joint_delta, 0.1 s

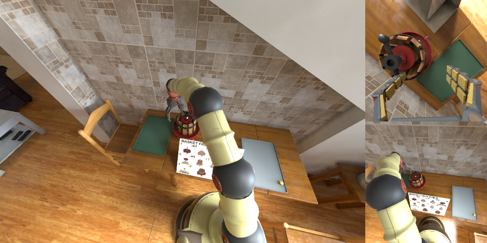R joints -26 40 14 67 0 59 -16, 685 317 998, -1 -1 -100, -66 75 0, 114. Torso joints 265. Base. Camera 55 205 1748, 61 5 -79, 9 -100 0

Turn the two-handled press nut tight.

R532513496484502502466501 B500500500
